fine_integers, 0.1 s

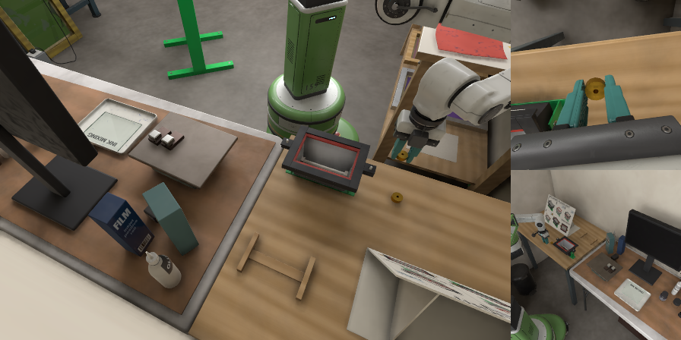R 649 -133 97, 0 0 -100, 66 75 0, 26. Base. Camera 957 -636 692, -55 18 -81, 35 94 -3
64927,-13303,9747,11137,29355,-12,2610,0,0,0

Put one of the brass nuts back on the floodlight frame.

63830,-15236,13513,10107,29727,-13,0,-4,-2,-1
